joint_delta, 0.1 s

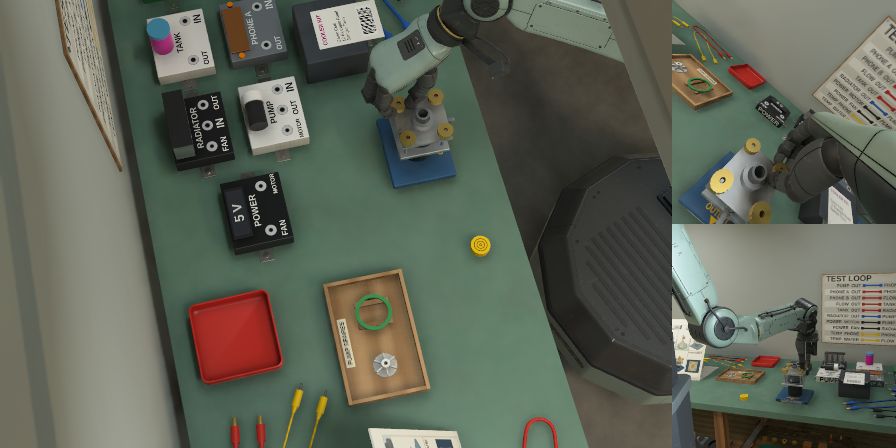R joints 50 18 78 22 -65 -38, 533 -400 134, 0 0 -100, 96 -26 0, 13, tips 25 40 149, 31 73 150, 8 71 149, -13 51 68. Torso joints 825. Base. Camera 1051 163 1591, -20 -29 -94, -83 56 1

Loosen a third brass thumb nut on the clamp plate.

R502503495509495483487t498540481i496480491m499482490r500500500 B500500500
